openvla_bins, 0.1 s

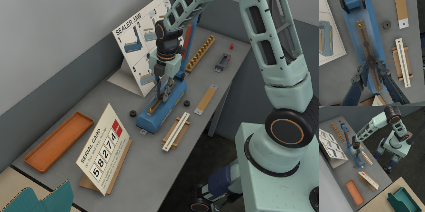R 8 -45 1070, -7 68 73, 87 39 -28, 21. Base. Camera 841, 8 -69 -72

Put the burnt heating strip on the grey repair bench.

128 125 124 128 128 128 21 128 128 128
